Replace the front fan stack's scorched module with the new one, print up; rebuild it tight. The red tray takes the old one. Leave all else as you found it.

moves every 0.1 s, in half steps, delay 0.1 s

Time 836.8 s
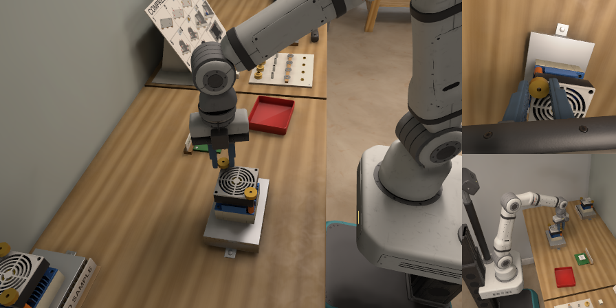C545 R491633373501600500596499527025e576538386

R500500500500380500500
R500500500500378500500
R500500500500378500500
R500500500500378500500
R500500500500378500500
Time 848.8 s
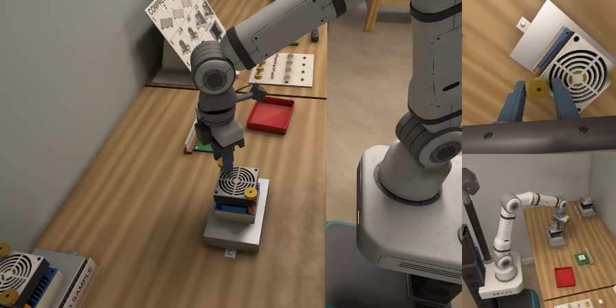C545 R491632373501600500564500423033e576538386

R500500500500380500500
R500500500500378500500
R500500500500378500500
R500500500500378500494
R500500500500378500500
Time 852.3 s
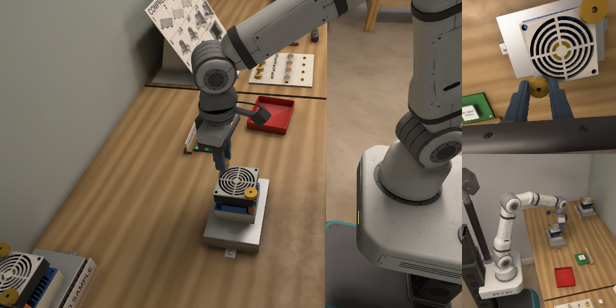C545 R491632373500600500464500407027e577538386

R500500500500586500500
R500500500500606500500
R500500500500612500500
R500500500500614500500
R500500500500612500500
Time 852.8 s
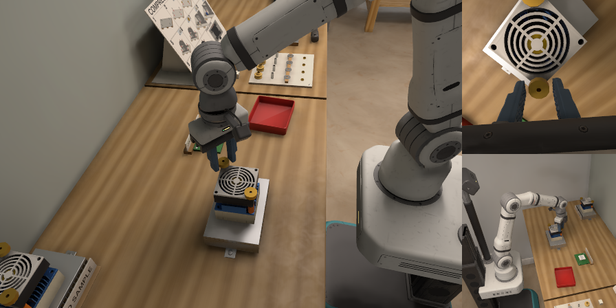C545 R491632373500600500409500459033e577538386

R500500500500612500500
R500500500500612500500
R500498500500612500500
R500498500500612500500
R500500500500612500500
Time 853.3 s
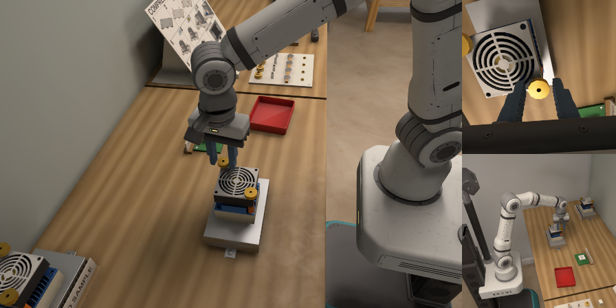C545 R491632373500600500414500552033e576538386

R500500500500614500500
R500500500500614500500
R500500500500612500500
R500500500500612500500
R500500500500612500500
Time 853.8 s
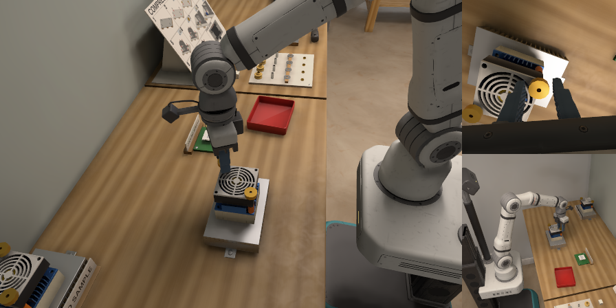C545 R491632373500600500494500600033e576538386

R500500500500612500500
R500500500500612500500
R500500500500612500500
R500498500500604500483
R500498500500564500500
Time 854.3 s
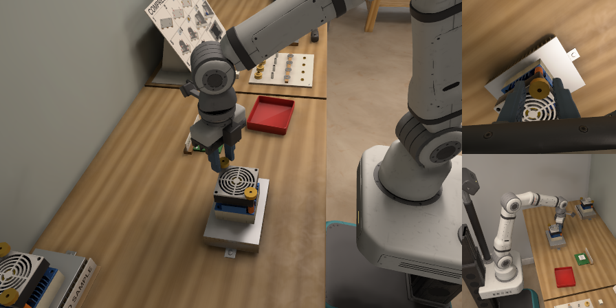C545 R491633373500600500579500561033e576538386

R500500500500512500500
R500500500500450500500
R500500500500408500500
R500500500500384500500
R500500500500380500492
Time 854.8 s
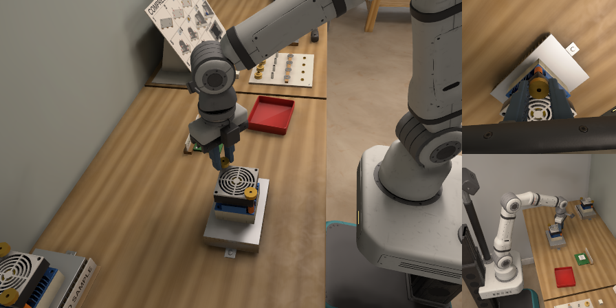C545 R491632373501600500563500577023e576538386

R500500500500380500500
R500500500500380500500
R500500500500380500500
R500500500500380500500
R500500500500380500500
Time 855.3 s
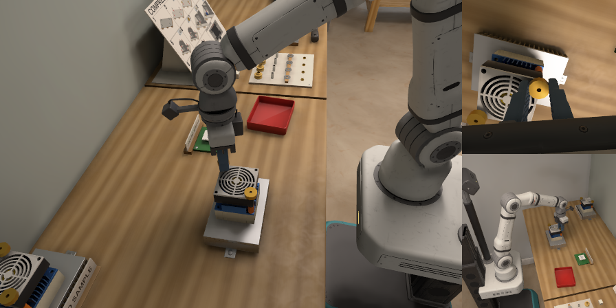C545 R491632373500600500476500597023e576538386

R500500500500378500500
R500500500500380500500
R500500500500380498500
R500500500500380498500
R500500502500380500500
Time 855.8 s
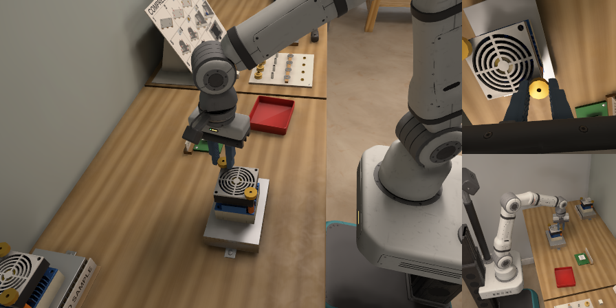C545 R491632373500600501402500519023e576538385

R500500502498380500500
R500500502498380500500
R500498502500380500500
R498498502500380500500
R498496502500380500500
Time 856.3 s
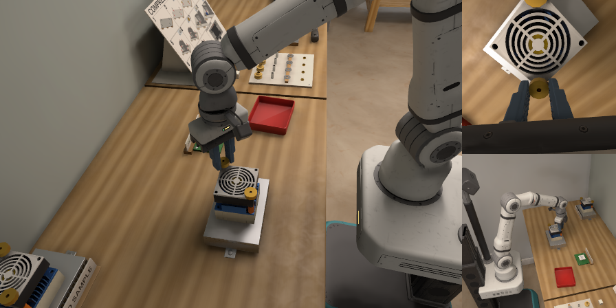C545 R492632373501600500434500425023e577538386

R498494500500386500500
R500494500500424500500
hold
hold
hold
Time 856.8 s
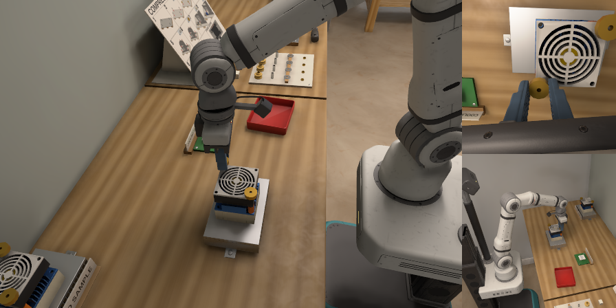C545 R491631373501600500492500400023e577538386

R500486500
R500472502500504500500
R501462513500522500500
R502466527500546500500
R505478542500574500500
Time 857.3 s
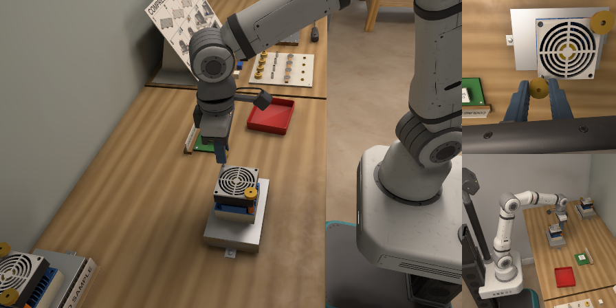C545 R492626376501600500477500403023e579537387

R506490550502594500500
R506502550502604500500
R506508548502606500500
R505514544500606500500
R504516542500608500500
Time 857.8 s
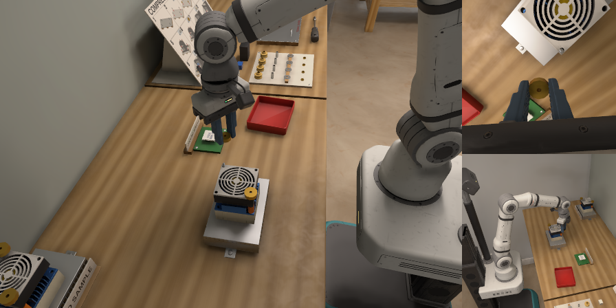C545 R493626388501600500411501454023e581537390

R503522535500608500500
R506526532502608500500
R504530527502608500500
R503534523500608500500
R503540517500606500500
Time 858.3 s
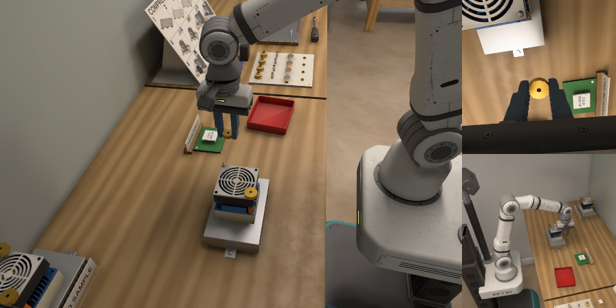C545 R494633395500600500410500544023e579537392

R501544513500606500500
R500548508502606500500
R501552506500608500500
R502556502500608500500
R500558500500602500500
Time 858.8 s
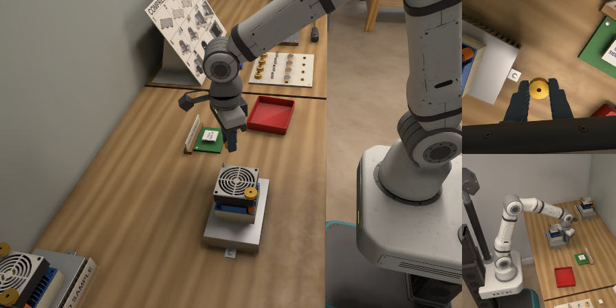C545 R494644398501600500472500596023e575538392

R500568500502576500500
R500578500500548500500
R500572500500522502500
R500554500
R500534500
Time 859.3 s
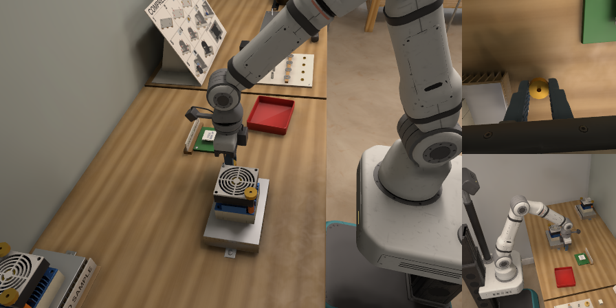C545 R494662398500600500520500598023e565543393

R502522500500500500500
R500510500
hold
hold
R500500500
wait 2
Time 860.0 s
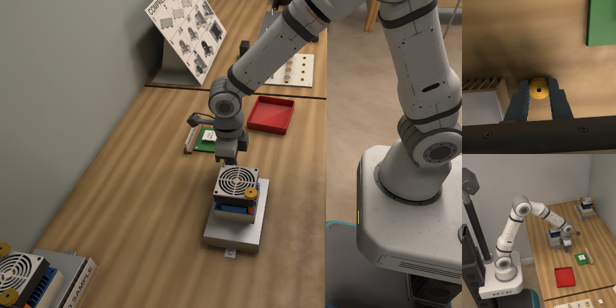C545 R494664397500600500520500598023e563544393

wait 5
R500500500500500500511
hold
hold
hold
R500494500
R500474500
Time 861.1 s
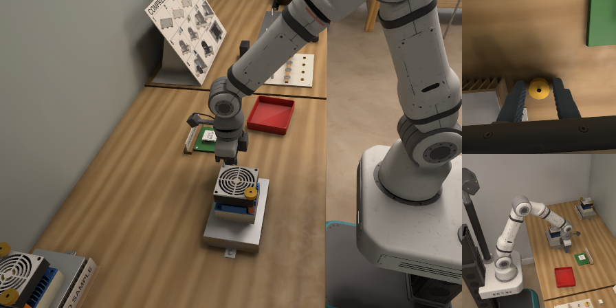C545 R494665397500600500520500598034e563543393

R500448500500504500500
R502416500500518500500
R502396498500536500500
R501386496500566500500
R502390490500590500508
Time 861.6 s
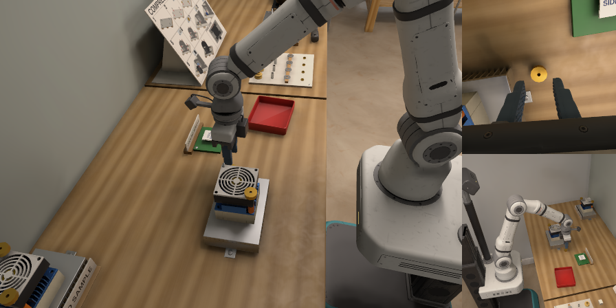C545 R494647397500600500536500593034e575538392

R505404478500602500500
R510420463500604500500
R514440444500606500500
R517456428500606500500
R523476411500606500500
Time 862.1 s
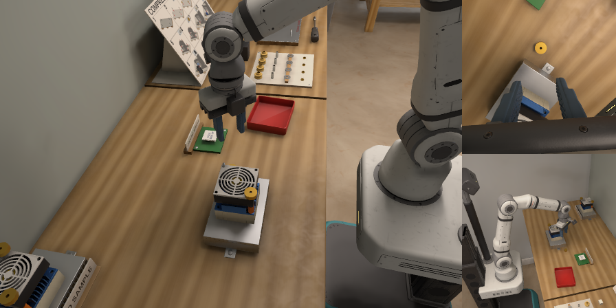C545 R496626389500600501595500531042e585536389

R526488397498606500500
R528498387498606500500
R528500387500604500500
R526502397500596500500
R522504415500582500500
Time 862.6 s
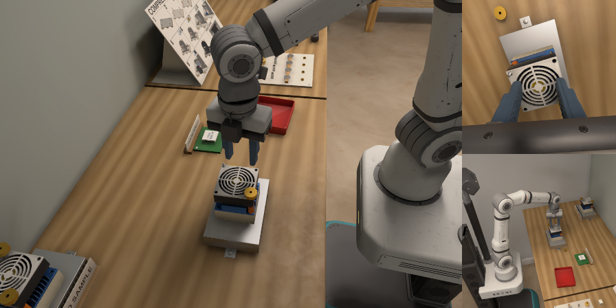C545 R503624362501600501584500445042e588535384

R513516446498554500500
R506524471498528500500
R502520490
hold
R502500500500500502500
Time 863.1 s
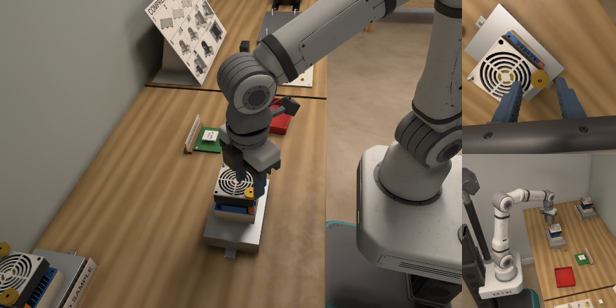C545 R505627352501600500561500421042e586535382

hold
R500500500
hold
R500510500
R500524500
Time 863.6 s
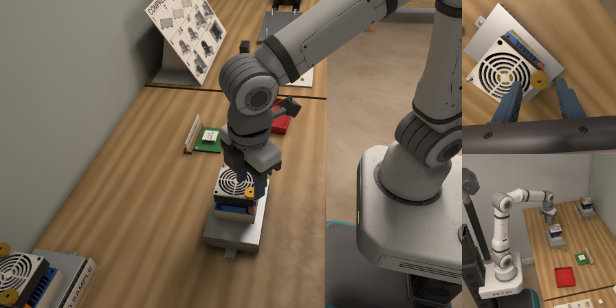C545 R505628352500600500561500421042e587535382

R500532500
R498528500
R500516500
hold
hold
